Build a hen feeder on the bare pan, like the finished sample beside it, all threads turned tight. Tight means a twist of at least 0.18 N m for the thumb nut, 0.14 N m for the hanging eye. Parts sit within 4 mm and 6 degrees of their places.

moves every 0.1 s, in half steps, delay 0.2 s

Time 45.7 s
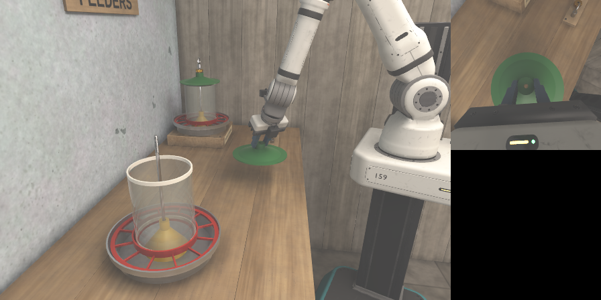C522 R527593497480585549592499539033e575459465

R440430420498464501500
R440430420498464501500
R439428422501462502500
R439426422501462502500
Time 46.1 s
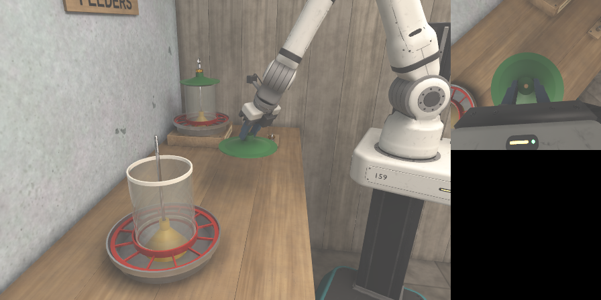C522 R516580480468585542579500561033e585453457

R442426424501462502500
R442426425500464500500
R442428424502464499500
R442428419500464500500
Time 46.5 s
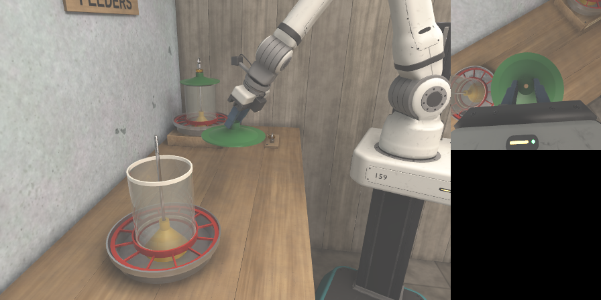C522 R504565464458585532561500579033e593450453

R444428418501462502500
R447430420501464502500
R451434424501466502500
R455442431500470500500
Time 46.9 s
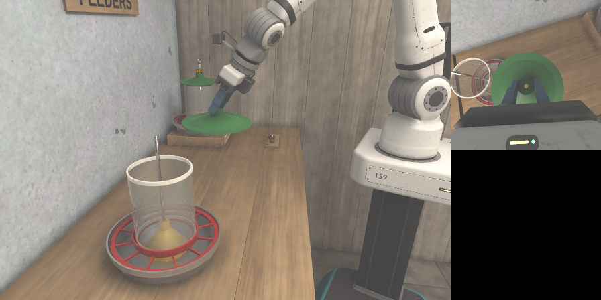C522 R493551447451585521539500592033e596449451

R466456449500476500500
R476470464500484500500
R489486483500490500500
hold
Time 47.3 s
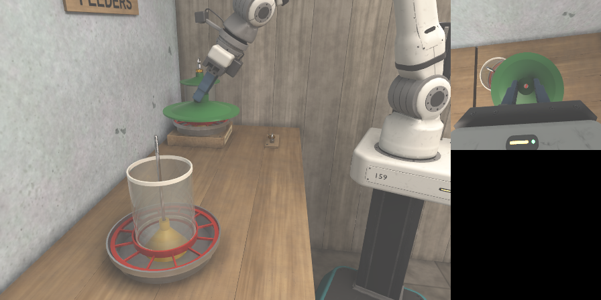C522 R485541435448585511521500598033e596449449

hold
hold
hold
hold
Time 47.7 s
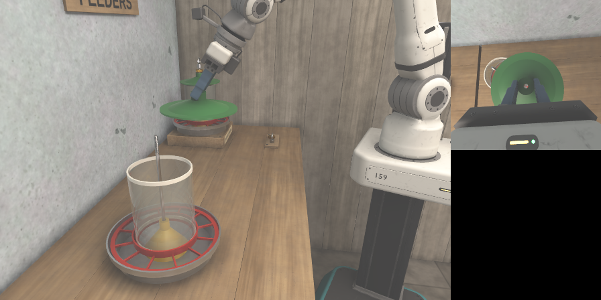C522 R484540433448585509518500598033e595449449

R500498500
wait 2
R500500500
hold
R493500492
R478500476
R455500455
R434502433
R425502419
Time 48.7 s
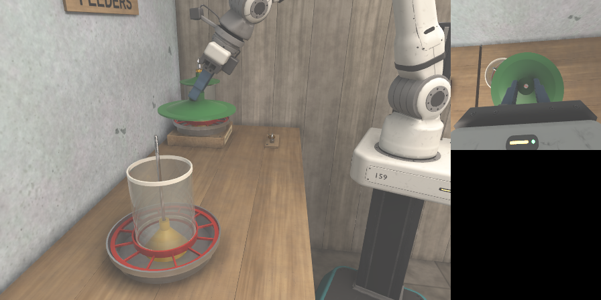C522 R482540431448585509518500598033e593450448

R423504418
R436514432
R455536455
R476550475
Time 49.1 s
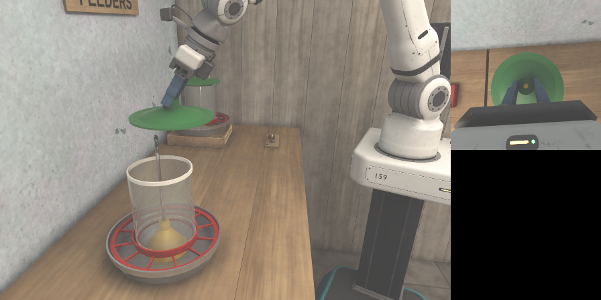C522 R468540416449585510518500598033e580457440

R492554490500500500500
R501548497
R502536499
R502522499
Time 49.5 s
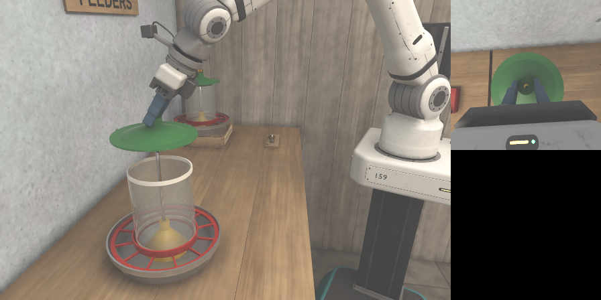C522 R462549409449585510518500598033e572463435

hold
R501500502
hold
hold
